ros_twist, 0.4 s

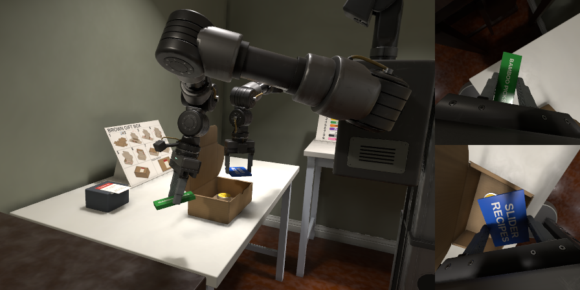R 497 -169 148, -1 0 -100, -79 -61 0, 79. L 526 250 170, 16 19 -97, 74 -68 -1, 38. Base. Camera 98 931 476, 40 -90 -19, -91 -42 4

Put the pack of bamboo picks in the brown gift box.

right_twist: {linear: {x: 0.080, y: 0.144, z: -0.033}, angular: {x: 0.00, y: 0.00, z: -1.14}}
right_gripper: {position: 0.069}
left_twist: {linear: {x: -0.064, y: -0.212, z: 0.021}, angular: {x: -0.32, y: 0.27, z: -0.09}}
left_gripper: {position: 0.000}
cmd_vel: {linear: {x: 0.000, y: 0.000}, angular: {z: 0.000}}
